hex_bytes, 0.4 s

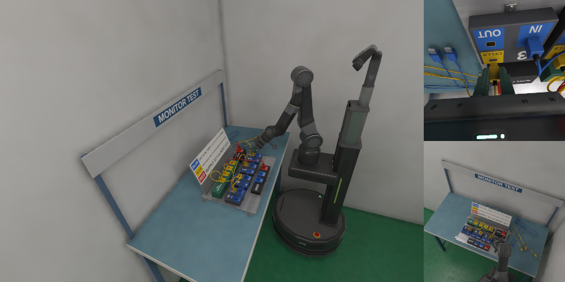R 185 850 1184, -55 79 28, -46 0 -89, 17. Base. Camera 920, -7 52 85, 99 13 0

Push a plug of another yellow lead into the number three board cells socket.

84A7F9865800800800FFF800800800
